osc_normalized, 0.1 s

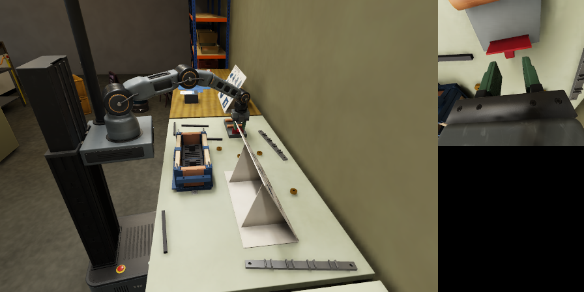R 663 146 84, 0 5 -100, 99 -12 -1, 38. Base. Camera 238 -1019 682, 22 83 -51, 97 -24 2

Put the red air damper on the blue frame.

[0.000, 0.000, -0.016, 0.006, -0.007, 0.001, 0.20, 0.000, 0.000, 0.000]
